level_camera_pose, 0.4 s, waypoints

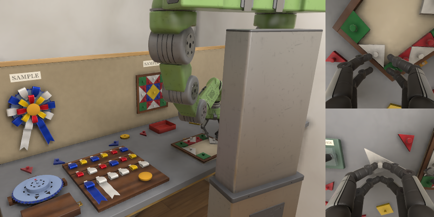R 404 517 1355, 0 100 0, -73 0 -68, 8, tips 18 -11 146, 18 13 146, -18 6 145, -18 -5 145. L 258 549 1254, 0 100 1, -99 0 10, 33, tips 18 24 147, 18 -25 146, -18 -24 147, -18 24 146. Base. Camera 1452, 0 31 95, 100 0 0
R601629589500600500427500432008t500500500i500500500m500500500r500500500 L564637564500600501401500510033t500500500i500500500m500500500r500500500 B500500500

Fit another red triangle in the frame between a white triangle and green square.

R573629592500600499436499424000t500511495i500484493m500487493r500514493 L528628562499600505401500488033i500501500r500501500
